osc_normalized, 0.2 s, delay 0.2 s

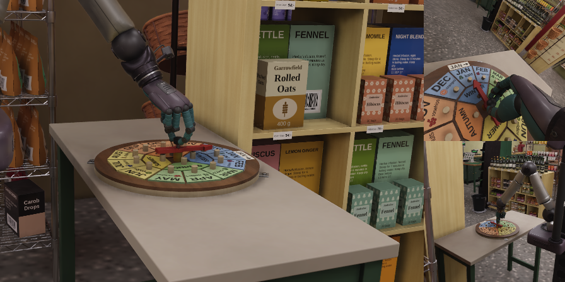R 521 22 76, 13 6 -99, 50 -87 1, 15, tips 15 30 125, 24 60 126, 7 61 125, -10 43 56, -22 42 51. Base. Camera 14 -1238 437, 41 87 -26, 91 -41 5

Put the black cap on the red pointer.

[0.005, -0.003, -0.004, 0.000, 0.000, 0.000, 0.99, 0.000, 0.000, 0.000, 0.000, 0.000, 0.000, 0.000, 0.000, 0.000, 0.000, 0.000, 0.000, 0.000, 0.000, 0.000, 0.000, 0.000, 0.000]
